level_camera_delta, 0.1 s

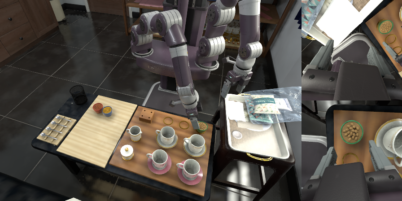R 221 733 551, 35 94 -4, -10 -1 -99, 74. L 380 599 614, 0 100 0, -93 0 -36, 78. Base. Camera 822, -1 73 69, 100 1 0

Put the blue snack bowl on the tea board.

R448496511501502500500 L500500500500500500500 B500500500
